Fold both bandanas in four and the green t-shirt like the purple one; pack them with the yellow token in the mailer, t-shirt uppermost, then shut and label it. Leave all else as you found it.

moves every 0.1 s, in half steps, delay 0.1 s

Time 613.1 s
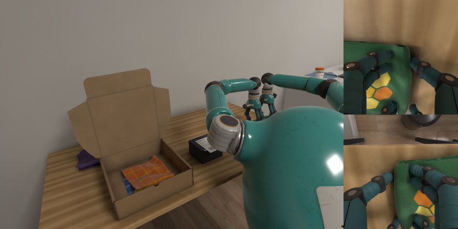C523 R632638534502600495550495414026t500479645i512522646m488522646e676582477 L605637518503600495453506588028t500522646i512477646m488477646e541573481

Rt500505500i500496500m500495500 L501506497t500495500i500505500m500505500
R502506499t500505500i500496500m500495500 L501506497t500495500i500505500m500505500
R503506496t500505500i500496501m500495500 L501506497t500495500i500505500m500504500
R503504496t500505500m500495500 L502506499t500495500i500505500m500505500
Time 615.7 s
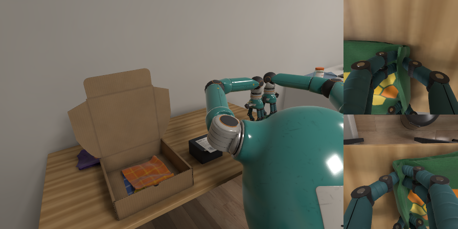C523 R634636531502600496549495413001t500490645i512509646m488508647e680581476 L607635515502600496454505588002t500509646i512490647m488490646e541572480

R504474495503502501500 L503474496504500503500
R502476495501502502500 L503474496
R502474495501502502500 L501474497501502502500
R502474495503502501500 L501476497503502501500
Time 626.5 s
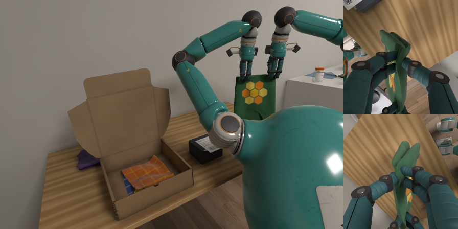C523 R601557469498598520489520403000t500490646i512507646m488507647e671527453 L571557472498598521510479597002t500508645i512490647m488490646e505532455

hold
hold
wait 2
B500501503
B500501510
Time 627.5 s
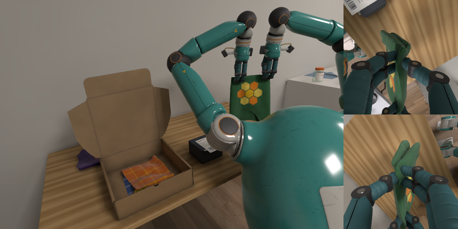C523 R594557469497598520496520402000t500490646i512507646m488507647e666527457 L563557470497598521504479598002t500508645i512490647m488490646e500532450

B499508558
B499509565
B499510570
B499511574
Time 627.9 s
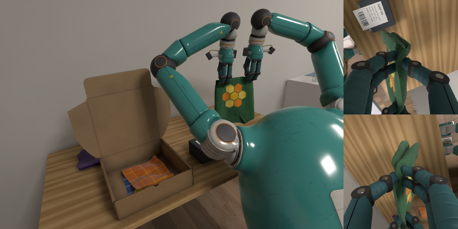C523 R573557467494598519514520403000t500490646i512507646m488507647e648527468 L543557463493598520486479597002t500508645i512490647m488490646e485532433

B499511578
B499511581
B499511581
B499511580
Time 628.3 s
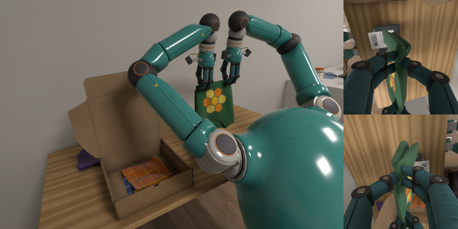C523 R548557460489598517536520409000t500490646i512507646m488507647e621527478 L519557448489598518464479591001t500508645i512490647m488489646e470532406

B499511577
R502500499501500502500 B499511574
B499510569
Lt500473484 B499509563
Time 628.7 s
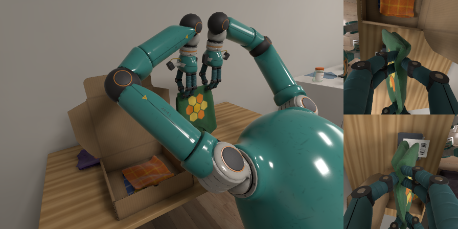C523 R525557446485598515556521420000t500490645i512507646m488507647e592527481 L500557429485598515444479580001t500508645i512490647m488489647e462532377

B500507555
B500506546
B500505537
R500500500 B500504528
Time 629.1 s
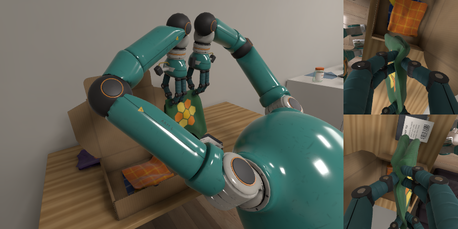C523 R512557435483598512567521429000t500490645i512507646m488507647e571527479 L490557414483598512432479571001t500508645i512490647m488489647e460532354

B500503518
hold
hold
Lt500473483
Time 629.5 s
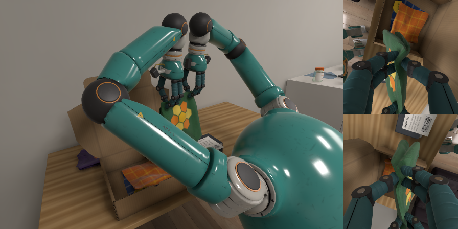C523 R508557431482598512571521432000t500490645i512507646m488507647e563527478 L487557409483598512429479567001t500508645i512490647m488489647e460532346

L500500500
hold
hold
hold
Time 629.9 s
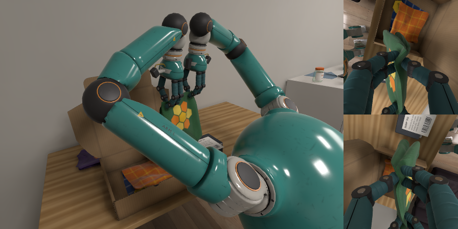C523 R508557431482598511570521432000t500490645i512507646m488507647e564527478 L487557409483598511429480568000t500507645i512490647m488489647e460532347

hold
hold
hold
hold
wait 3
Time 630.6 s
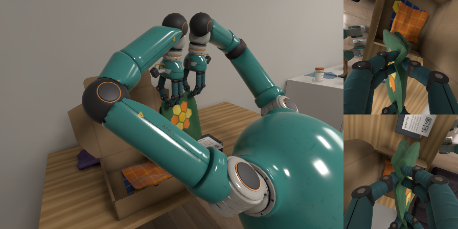C523 R508557431482598511570521432000t500490645i512507646m488507647e564527478 L487557409482598512429479568000t500508645i512491647m488490646e460532347

hold
hold
hold
hold
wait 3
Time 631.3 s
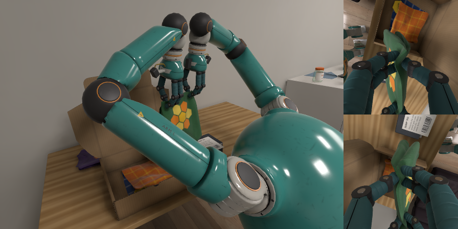C523 R508557431482598511570521432000t500490645i512507646m488507647e564527478 L487557409482598512429479568000t500508645i512491646m488490646e460532347

hold
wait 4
L500500500
R499500498
R495500496500502500500 L495500498500502500500
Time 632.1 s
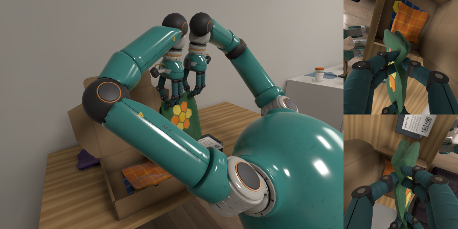C523 R508557431482598511570521432000t500490645i512507646m488507647e563527478 L487557409482598512429479568000t500508645i512491646m488490646e460532347

R490500490500504500500 L485500494500504500500
R481500483499506498500 L475500489501506497500
R474500478501508497500 L468500484501508497500
R468500472501512497500 L461500483500510500500
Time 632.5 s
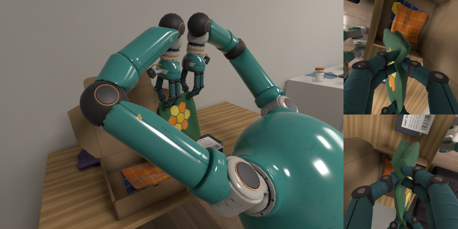C523 R506557429483598512569520430000t500490645i512507646m488507647e561526476 L484557408484598512431480569000t500508645i512491646m488490646e459534345

R466500468502512499500 L457500480500512500500
R465500469500512500500 L456500479499512498500
R465500469500512500500e473490460 L458500478501512497500
R465502469499512498500e474490457 L459500479501512497500
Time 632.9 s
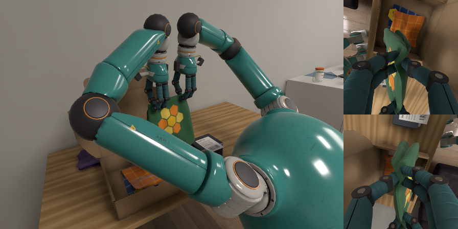C523 R499557423486598514563520425000t500490645i512507646m488507647e554525468 L476557404486598513437481575000t500508645i512491646m488490646e455538339

R466502468499512498500 L459500479500512500500
R467504470500510500500 L459502479500512500500
R467504470500510500500 L461504478499510498500
R466508468499510498500 L460508477499508498500e496514468
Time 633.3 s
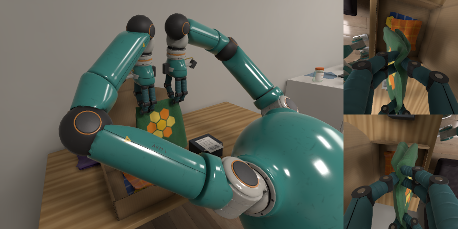C523 R492558417488598515556519419000t500490645i512507646m488507647e548524459 L467557399488598515444481580000t500508645i512491647m488490646e453542333

R467510470499508498500 L458510478500510500500e496514468
R467512470500508500500 L460510477500510500500e495516471
R468510472500508500500 L462512477499508498500e494516473
R470512475500508500500 L466512480499508498500e496514477
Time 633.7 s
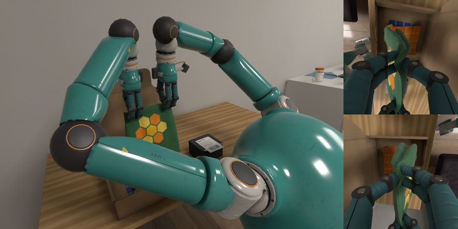C523 R484560410490598515551518416000t500490645i512507646m488507647e541525450 L458559394490598515449482584000t500508645i512491647m488490646e452545326

R475510480500508500500 L472510486500506500500
R483508486 L481508490500504500500
R492504493500502500500 L490504494
hold
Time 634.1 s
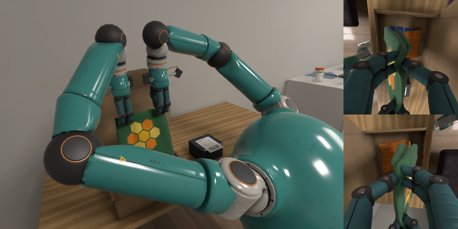C523 R479562405492598515547517413000t500490645i512507646m488507647e537527444 L452561391492598516453483587000t500508645i512491647m488490646e451548322

hold
hold
hold
hold
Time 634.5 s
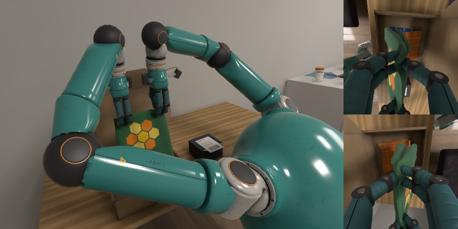C523 R479562405492598515546517413000t500490645i512507646m488507647e537527443 L451562391492598516453483587000t500508645i512491647m488490646e451548322

L500498500
hold
hold
hold
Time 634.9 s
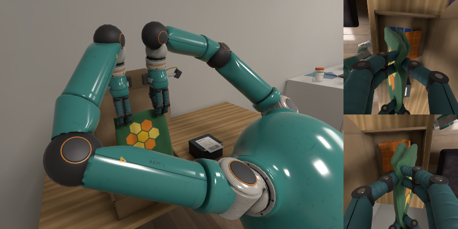C523 R479562405492598515546517413000t500490645i512507646m488507647e537527443 L451561391492598515453483587000t500508645i512491647m488490646e451548322

hold
hold
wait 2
L500502500
R500502500
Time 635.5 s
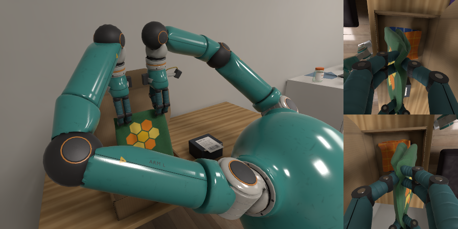C523 R479562405492598515546517413000t500490645i512507646m488507647e537527443 L452561391492598515453483587000t500508645i512491646m488490646e451548322

R500506500 L500506500
R500508500 L500508500500502500500
R499510498 L500510500
R501514497 L500512500
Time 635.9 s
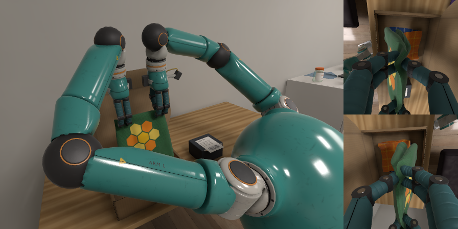C523 R479564405492598515546517413000t500490645i512507646m488507647e537527444 L452563391492598515454483587000t500508645i512491646m488490646e451548322

R502516499 L499516498
R500518500 L499520498
R500520500e501500506 L499522498
R500522500 L501522497
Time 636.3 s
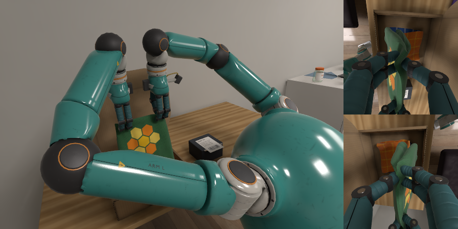C523 R479567405492598515546517413000t500490645i512507646m488507647e536528445 L451567390492598515454483587000t500508645i512491646m488490646e450550320

R502522499 L501522497
R501526497 L501524497
R501524497 L501524497
R503522496 L501522497
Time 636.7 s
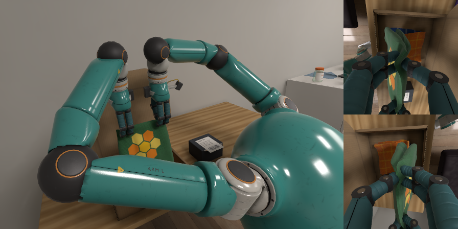C523 R479572404492598515546517413000t500490645i512507646m488507647e536529447 L452572390492598515454483587000t500508645i512491646m488490646e450552318

R503520496 L501520497
R503518496 L503518496
R503518496 L502518495
R503516494 L503516494
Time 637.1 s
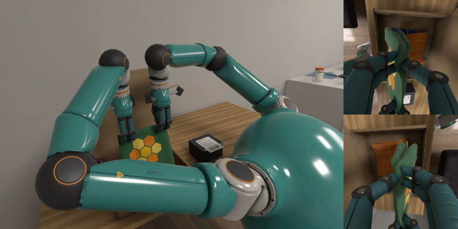C523 R479577404492598515546517413000t500490645i512507646m488507647e535531448 L452576389492598515454483587000t500508645i512491646m488490646e450554316

R506514490 L504514491
R508512486 L508512486
R510510481 L510510481
R512510477 L511510478
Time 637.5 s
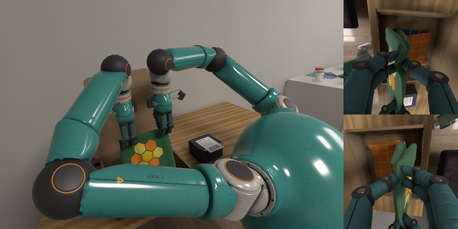C523 R481580401492598515546517413000t500490645i512507646m488507647e534531448 L453579387492598515454482587000t500508645i512491646m488490646e450555313

R512510477e493508495 L512510477
R512512480e489512497 L512510477
R512514480 L511512478
R512514480 L509514479
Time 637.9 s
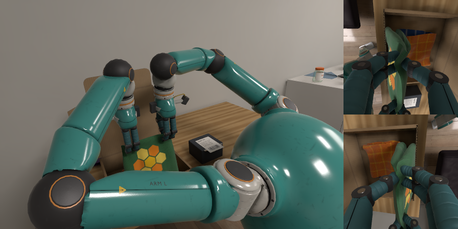C523 R483582396492598515546517413000t500490645i512507646m488507647e533533447 L456581382492598516454482587000t500508645i512491646m488490646e452556307

R509514483 L508516482
R507516487 L507516487
R503520496 L502520495
R499524503 L498524501
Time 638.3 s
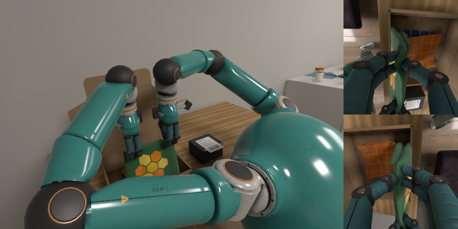C523 R485586393492598515547517413000t500490645i512507646m488507647e532533445 L458585379492598516454482587000t500508645i512491646m488490646e453558303

R497522506 L496522505
R495518507 L496516509
R493512513 L495512512
R492510518 L491512517
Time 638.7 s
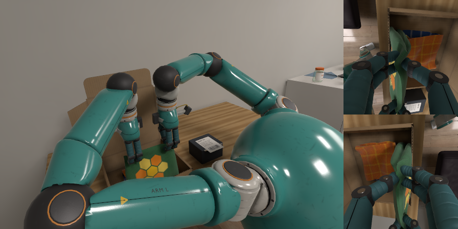C523 R484590394492598515546517413000t500490645i512507646m488507647e530535447 L457589380492598515454483587000t500508645i512491646m488490646e453559302

R489510522 L488510520
R488510523 L488510523
R488508523 L489508525e493496520
R488508523 L489508525e493496520
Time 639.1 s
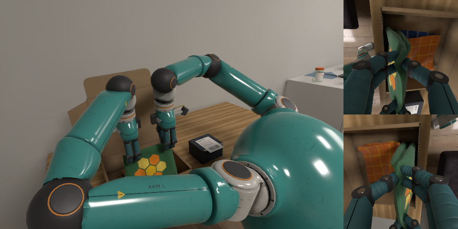C523 R482592399492599515546517413000t500490645i512507646m488507647e530537450 L454591385492599515454483587000t500508645i512491646m488490646e451559306

R488510523 L488508523e493498520
R489510522 L488512520
R490510519 L490512519
R490512519e502502508 L490512519
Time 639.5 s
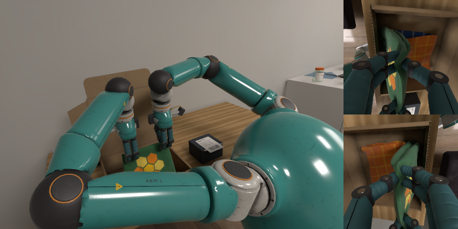C523 R479594404492598515546517413000t500490645i512507646m488507647e530539453 L452594389492599515454483587000t500508645i512491646m488490646e450559310

R489514517 L489514517
R491514517 L491514517501500502500
R491514517501500502500 L491514517
R492514518 L491514517
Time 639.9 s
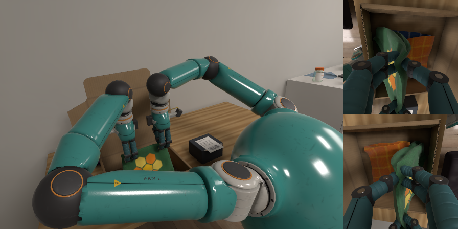C523 R477597408492598515546517413000t500490645i512507646m488507647e530540455 L450596393491598515454482587000t500508645i512491646m488490646e448560313

R493514516 L493514516
R493514513 L494512515503500501500
R493512513502500499500 L493512513
R494510510 L494512510
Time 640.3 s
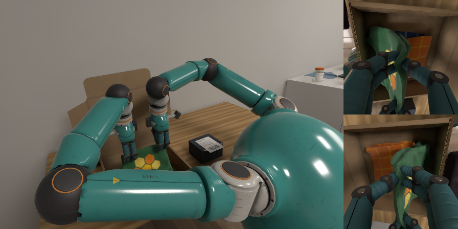C523 R476600411491598516546518413000t500490645i512507646m488507647e530542457 L448599397491598516454481587000t500508645i512491646m488490646e447561315

R495508507 L495510507
R495508507501500502500 L495508507
R497506506 L497506506
R498504505 L498504505
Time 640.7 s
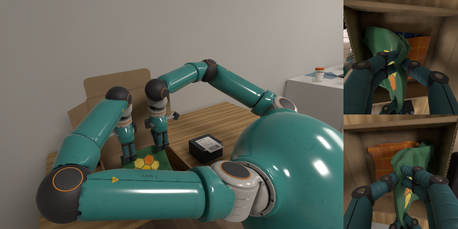C523 R474602413491598517546519413000t500490645i512507646m488507647e529543458 L447601398491598517454481587000t500508645i512491646m488490646e446562317

R499502503 L499502503
R499502503 L498502501
hold
hold
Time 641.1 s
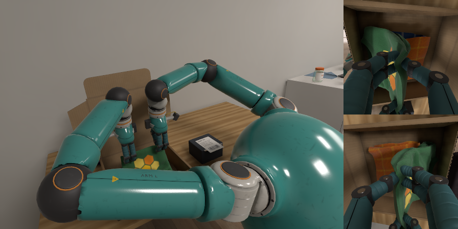C523 R474603413491598517546519413000t500490645i512507646m488507647e529544459 L447602399491598517454481587000t500508645i512491646m488490646e446562317

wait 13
R500502500 L499502503
R497504504 L497504504
R495508507 L497508506
R495510512 L494510510
R493514516 L493514516
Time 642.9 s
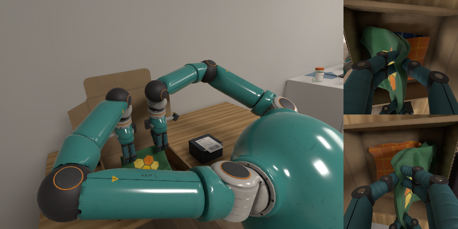C523 R474603414491598517546519414000t500490645i512507646m488507647e529544459 L446603400491598517454481587000t500508645i512491646m488490646e446562318

R490516519501502502500 L490516519503500501500
R488518520503502501500 L488518520
R488520520 L489520522
R489522522e500506509 L489520522503500501500
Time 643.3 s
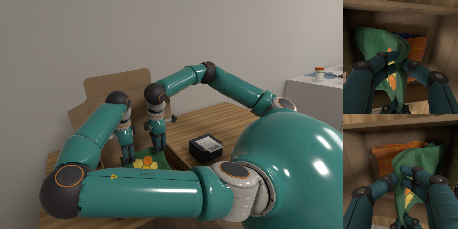C523 R472607418491598518546520413000t500490645i512507646m488507647e529547461 L444606404491598518454480587000t500508645i512491646m488490646e445564321

R488520523501500502500 L488520523
R489518522 L488520523
R488520523501500502500 L489520522501500502500
R488520523 L489520522503500501500
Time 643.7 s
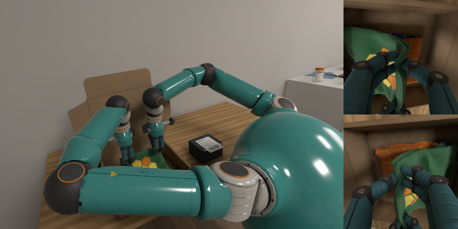C523 R469611423490598519546521413000t500490645i512507646m488507647e529548463 L442611408491598519454479586000t500508645i512491646m488490646e443566324

R489520522503500501500 L488520523503500501500
R489520522 L488520523503500501500
R488520523503500501500 L489518522e497504515
R488518523 L489518522504500503500e499500514
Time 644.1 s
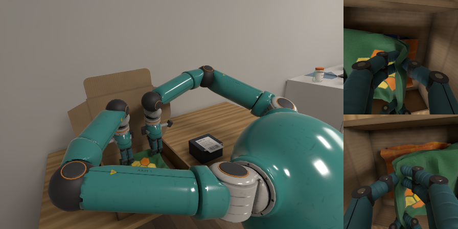C523 R467616428490597520545522414000t500490645i512507646m488507647e528551465 L439615413490598520454478586000t500508645i512491646m488490646e442568328

R488518523501500502500 L488518523
R488520523502500503500 L488520523
R488518523 L488520523503500501500
R488518523503500501500 L489520522
